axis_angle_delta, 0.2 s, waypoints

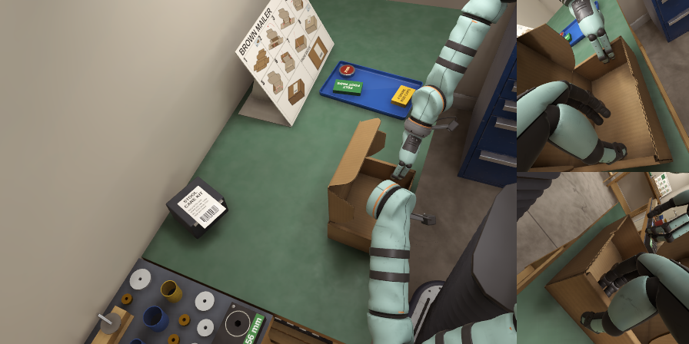R 389 -113 63, 21 2 -98, -10 99 0, 29, tips 13 19 104, 18 60 105, 4 61 105. L 362 77 120, -7 12 -99, -51 85 13, 36, tips 12 -15 105, 18 -63 105, 3 -63 105. Base. Camera 247 565 996, 41 -43 -81, -83 -54 -13

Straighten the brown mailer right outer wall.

right position: -0.1 0.0 -0.5; rotation: 0.50 -0.58 -0.64 0.1; gripper: 3.0; thumb: 0.0 0.0 0.0; index: 0.0 0.0 0.0; middle: 0.0 0.0 0.0
left position: 0.0 0.0 0.0; rotation: -0.14 0.56 0.82 0.1; gripper: 3.5; thumb: 0.0 0.0 0.0; index: 0.0 0.0 0.0; middle: 0.0 0.0 0.0
base: 0.0 0.0 0.0
